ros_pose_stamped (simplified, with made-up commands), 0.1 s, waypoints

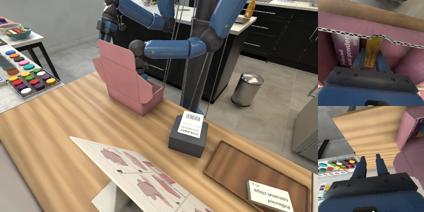R 386 -325 983, 48 -1 -88, 0 100 -1, 30. L 429 -65 820, 17 0 -98, -1 100 0, 33. Base. Camera 826 381 1293, -59 -44 -68, -62 79 2
right_pose: {position: {x: 0.3863, y: -0.3251, z: 0.9829}, orientation: {x: -0.002, y: 0.969, z: -0.006, w: 0.246}}
right_gripper: {position: 0.0299}
left_pose: {position: {x: 0.4291, y: -0.0650, z: 0.8201}, orientation: {x: -0.004, y: 0.996, z: 0.002, w: 0.087}}
left_gripper: {position: 0.0330}
base: {forward: 0.0000, left: 0.0000, turn_left: 0.000}

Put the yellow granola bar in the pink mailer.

right_pose: {position: {x: 0.3869, y: -0.3250, z: 0.9833}, orientation: {x: -0.003, y: 0.969, z: -0.006, w: 0.245}}
right_gripper: {position: 0.0308}
left_pose: {position: {x: 0.4288, y: -0.0646, z: 0.8195}, orientation: {x: -0.004, y: 0.996, z: 0.001, w: 0.088}}
left_gripper: {position: 0.0370}
base: {forward: -0.0002, left: -0.0006, turn_left: 0.000}
